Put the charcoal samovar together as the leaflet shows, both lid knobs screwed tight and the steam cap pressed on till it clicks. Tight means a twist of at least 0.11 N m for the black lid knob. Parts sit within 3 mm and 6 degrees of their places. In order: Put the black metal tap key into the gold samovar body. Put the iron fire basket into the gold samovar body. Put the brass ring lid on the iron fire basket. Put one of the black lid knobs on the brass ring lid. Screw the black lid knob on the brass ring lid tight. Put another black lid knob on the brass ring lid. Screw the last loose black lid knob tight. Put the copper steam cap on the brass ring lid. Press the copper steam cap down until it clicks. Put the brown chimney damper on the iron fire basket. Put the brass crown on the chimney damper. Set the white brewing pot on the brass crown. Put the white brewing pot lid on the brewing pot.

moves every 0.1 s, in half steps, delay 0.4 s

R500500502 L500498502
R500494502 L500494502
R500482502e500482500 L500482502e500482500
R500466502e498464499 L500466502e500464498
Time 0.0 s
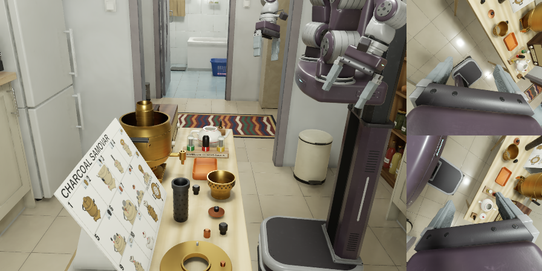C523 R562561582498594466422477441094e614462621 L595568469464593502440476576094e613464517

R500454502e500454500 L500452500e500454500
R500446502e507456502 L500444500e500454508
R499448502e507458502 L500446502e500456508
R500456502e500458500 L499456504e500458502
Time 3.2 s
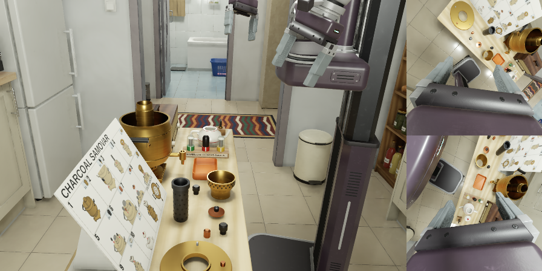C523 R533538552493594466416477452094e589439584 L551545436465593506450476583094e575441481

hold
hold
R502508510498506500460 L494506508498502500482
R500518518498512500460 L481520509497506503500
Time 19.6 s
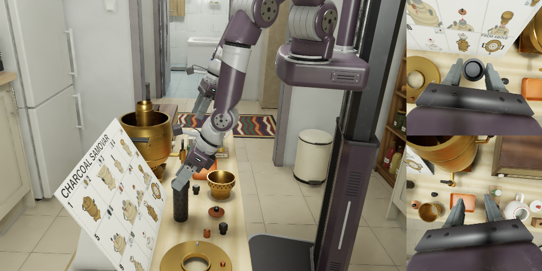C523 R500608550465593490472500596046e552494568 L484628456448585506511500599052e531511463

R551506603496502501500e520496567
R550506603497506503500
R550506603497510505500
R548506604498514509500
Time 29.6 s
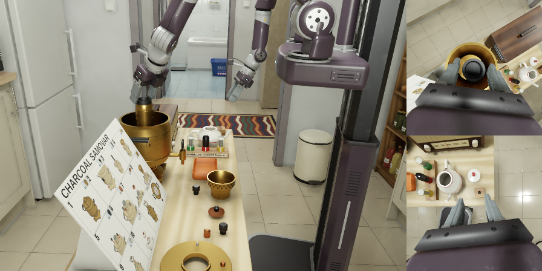C523 R532614619451587494488500599046e569495615 L449587520462586533567501574066e512479498

L502484500
L503468495500500500518
L515448476500498500500
L525438451500494502500
L538448425500490502500
L546472411502490500500
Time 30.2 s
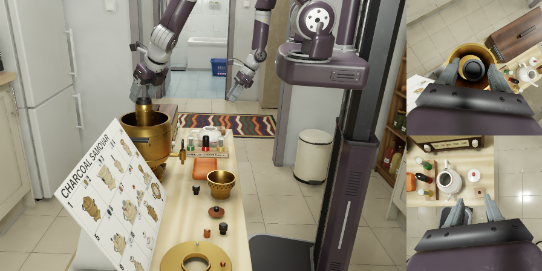C523 R532614619451587494488500599046e569495615 L449584520462586533567501574071e513477498

L549506404502488500500
L545532405500488500500
L543548407500490500500
L544554409500490500500
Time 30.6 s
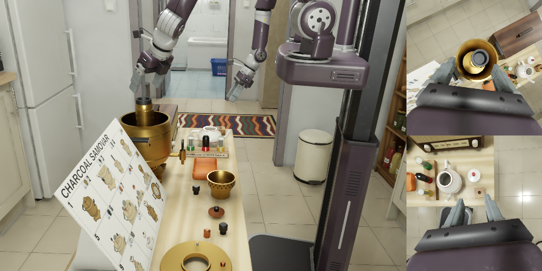C523 R532614619450587494488500599046e569495615 L457573504459586531562501579084e522467491

L544556409500488500500
L544556411498488500500
L544556411498488500500
L542554412500490500500
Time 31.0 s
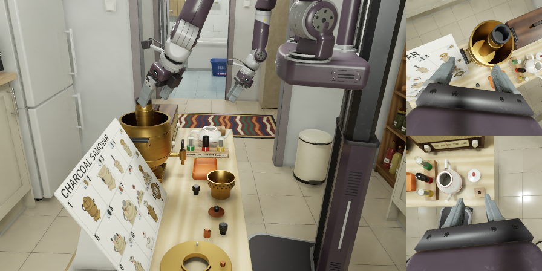C523 R532614619451587494488500599046e569495615 L465582487457585529556500583084e525473479

L542556412500490500500
L542556412499488502500
L544556411499488502500
L544554409498488500500
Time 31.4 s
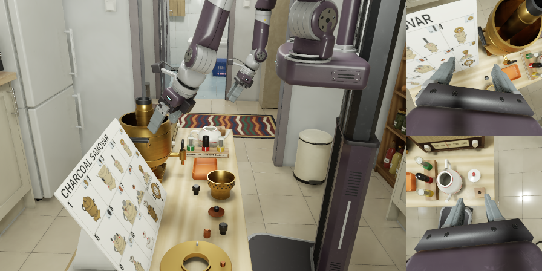C523 R532614619451587494488500599046e569495615 L474594468455585526549500587084e527482467

L544554411500488500500
L544554411500488500500
L542556410498490500500
L542556410498490500500
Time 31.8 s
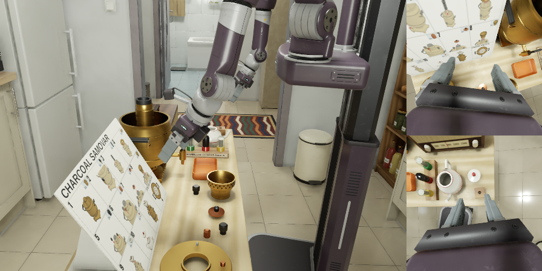C523 R532614618451587494488500599046e569495615 L483607449452585523542500591084e531493454

L544556409498488500500
L542554412498488500500
L541556412500488500500
L538558417500488500500
